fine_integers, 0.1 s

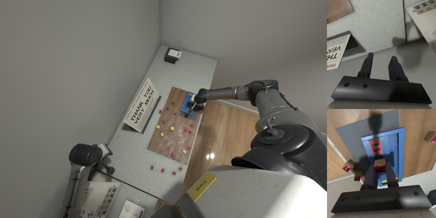R 350 -464 74, 14 6 -99, 89 43 15, 23. L 400 190 298, 0 0 -100, 0 100 0, 40. Base. Head -40 69. Camera 203 -36 965, 28 -23 -93, -64 -77 0
34976,-46432,7382,16248,25819,1961,2271,39964,19009,29765,-16,31411,24,4030,0,0,0,-6939,11986

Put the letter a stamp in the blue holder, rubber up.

35029,-46472,7391,16221,25852,1978,0,39967,18976,29757,-9,31418,-1,4030,-1,6,4,-6935,11986
